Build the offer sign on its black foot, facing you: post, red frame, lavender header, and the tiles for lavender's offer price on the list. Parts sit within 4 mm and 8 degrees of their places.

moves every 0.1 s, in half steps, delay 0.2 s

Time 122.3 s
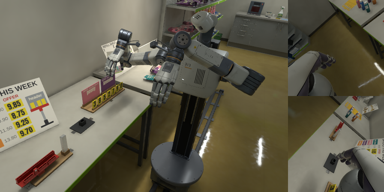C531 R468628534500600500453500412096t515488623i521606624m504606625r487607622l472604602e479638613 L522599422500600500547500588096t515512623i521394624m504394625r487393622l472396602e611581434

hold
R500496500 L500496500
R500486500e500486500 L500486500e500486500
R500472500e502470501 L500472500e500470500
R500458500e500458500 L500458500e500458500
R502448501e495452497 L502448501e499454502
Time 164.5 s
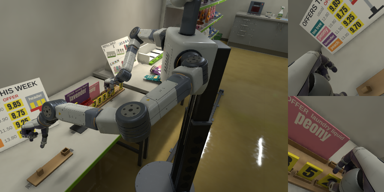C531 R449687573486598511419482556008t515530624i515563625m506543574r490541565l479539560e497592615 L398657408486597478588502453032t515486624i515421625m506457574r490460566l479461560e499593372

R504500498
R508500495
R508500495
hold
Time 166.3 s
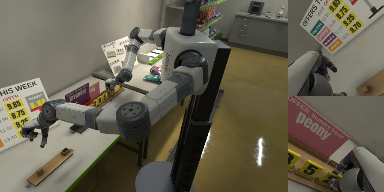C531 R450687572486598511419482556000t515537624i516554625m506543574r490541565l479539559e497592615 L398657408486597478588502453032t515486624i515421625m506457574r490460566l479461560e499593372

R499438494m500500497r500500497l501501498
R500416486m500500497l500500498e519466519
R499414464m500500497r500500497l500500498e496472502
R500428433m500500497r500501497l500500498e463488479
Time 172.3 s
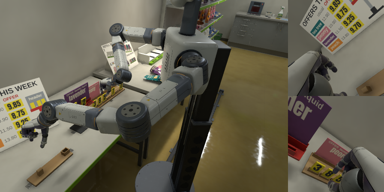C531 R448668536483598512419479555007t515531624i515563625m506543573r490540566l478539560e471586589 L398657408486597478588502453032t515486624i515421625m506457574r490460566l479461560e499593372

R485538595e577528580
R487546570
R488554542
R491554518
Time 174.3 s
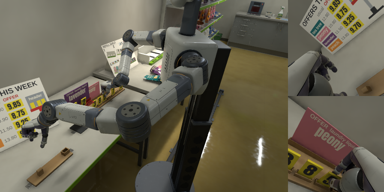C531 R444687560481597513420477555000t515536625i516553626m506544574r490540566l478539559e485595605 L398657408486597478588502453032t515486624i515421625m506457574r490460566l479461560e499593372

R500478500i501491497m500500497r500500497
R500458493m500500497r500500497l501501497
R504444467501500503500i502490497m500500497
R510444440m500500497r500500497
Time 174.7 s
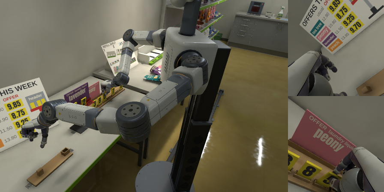C531 R444682560481597513420477555000t515538624i516553626m507544570r490540562l479539556e486594606 L398657408486597478588502453032t515486624i515421625m506457574r490460566l479461560e499593372

R514446419501500503500m500500497r500500497l500500498
R516452408503500502500e449512442
R515454405503500502500m500500497r500501497l500500498e445512427
R509450404502500504500e446512421
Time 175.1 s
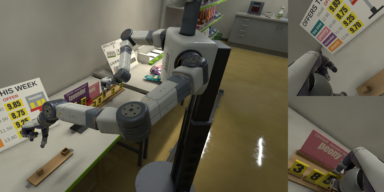C531 R446671545479597514420475554000t515537624i517552626m507544567r491540559l479540553e479595598 L398657408486597478588502453032t515486624i515421625m506457574r490460566l479461560e499593372

R502450407m500500497l500501499e450506421
R495448407501500503500
R484446409502500504500t502510497m500501498r499501499l500501499e451478410
R474446415e450448407
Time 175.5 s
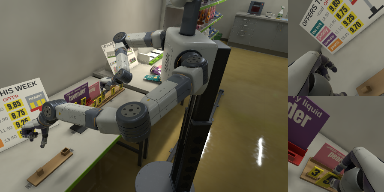C531 R447660525477596515421472554000t515537624i517552626m507544564r491541557l479541552e468596582 L398657408486597478588502453032t515486624i515421625m506457574r490460566l479461560e499593372

R466444415502500504500e456436406
R463448420502500504500r500502499l500501500e468444416
R459466441e480454438
R458490469e490462460
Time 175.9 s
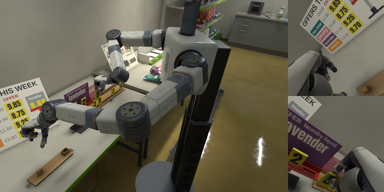C531 R441649507474595517422469554000t515537624i517552626m507545563r490542556l478541551e460585563 L398657408486597478588502453032t515486624i515421625m506457574r490460566l479461560e499593372

R461510494500498500500e495468478
R471520508e498474489
R485514509e499484497
R495506504e500494500
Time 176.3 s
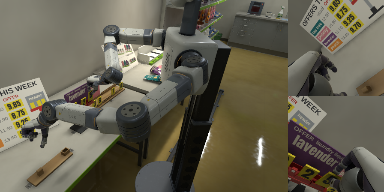C531 R433649504474595518421469553000t515537624i517552626m507545563r490543556l478542551e458580557 L398657408486597478588502453032t515486624i515421625m506457574r490460566l479461560e499593372

hold
R500500500
hold
R499502502500504500500
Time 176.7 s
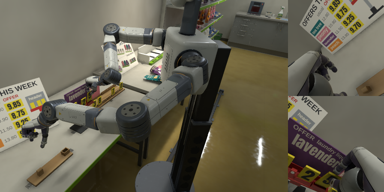C531 R432650505474595517421469553000t515537624i517552626m507545563r490543556l478542551e458578557 L398657408486597478588502453032t515486624i515421625m506457574r490460566l479461560e499593372

R499504502500508500500
R499506502498508499500
R497506501498508499500
R496510502499506497500
R497514501498502496500
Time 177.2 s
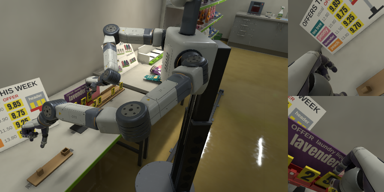C531 R432651505475595518423469556000t515537624i517552626m507545563r490543556l478542551e458579557 L398657408486597478588502453032t515486624i515421625m506457574r490460566l479461560e499593372

R496514502496500495500
R495512504497500493500
R496514502497500493500
R496516502498498496500
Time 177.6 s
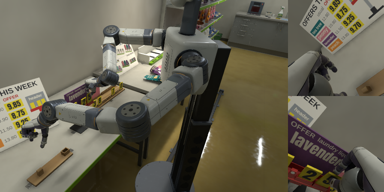C531 R431654505478596517424473559000t515537624i517552626m507545563r490543556l478542551e458581558 L398657408486597478588502453032t515486624i515421625m506457574r490460566l479461560e499593372

hold
R500504500498500499500
hold
hold
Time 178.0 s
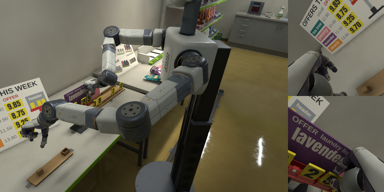C531 R431656506481597515423475558000t515537624i517552626m507545563r490543556l478542551e458581558 L398657408486597478588502453032t515486624i515421625m506457574r490460566l479461560e499593372

hold
Rt502507498i500493497
R500498500t501502499i500498499
Rt500499500i500501500
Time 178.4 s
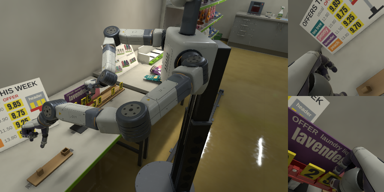C531 R431656505481597515423476559000t515537624i517552626m507545563r490543556l478542551e459582559 L398657408486597478588502453032t515486624i515421625m506457574r490460566l479461560e499593372

R500492500t500497500i500503500
R504474498t500495500i500505500
R514454497t500492500i499511499m500499505r500498504l501498503e499472502
R542444505t500495500i499509500m500499504l500499503e498452503
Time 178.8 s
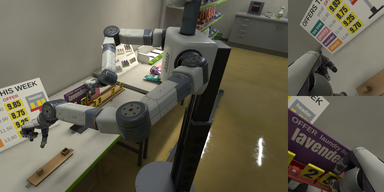C531 R431655506481597515423476559000t515535624i517554626m507545563r490543556l478542551e459581559 L398657408486597478588502453032t515486624i515421625m506457574r490460566l479461560e499593372

R570446516t500499500i499506500m500499508r500498507l501498505e500426500
R587454524m500500505r500500504l500499503e502422497
R589462528i499500500r500500502e504430493
R574472526m500500502r500500502l500500502e505452492
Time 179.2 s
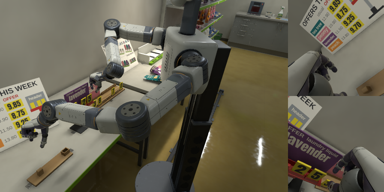C531 R441644507481597514423476559009t515530624i516564625m507543569r490541561l479540555e458571559 L398657408486597478588502453032t515486624i515421625m506457574r490460566l479461560e499593372

R552480519m500500502e505464489
R527490510r500500502
R510496504m499500502r500500502l500500502
hold
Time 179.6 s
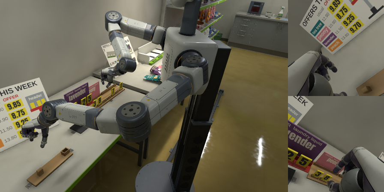C531 R455638512481597514423476559008t515531624i515564625m507544572r490541564l478540558e460560558 L398657408486597478588502453032t515486624i515421625m506457574r490460566l479461560e499593372

Rm500500502
Rm500500501l501499501
Rr500499501
hold
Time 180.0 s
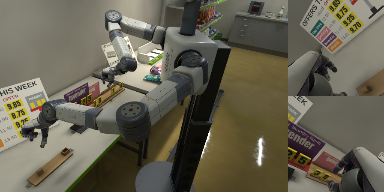C531 R455638512481597515423476559008t515531624i515564625m506543574r490541565l478540559e460560558 L398657408486597478588502453032t515486624i515421625m506457574r490460566l479461560e499593372

hold
hold
hold
hold
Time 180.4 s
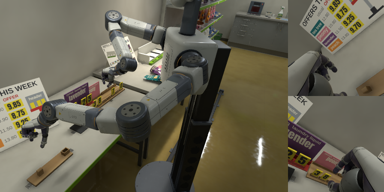C531 R455638512481597515423476559008t515531624i515564625m506543574r490540566l479539560e460560558 L398657408486597478588502453032t515486624i515421625m506457574r490460566l479461560e499593372

done
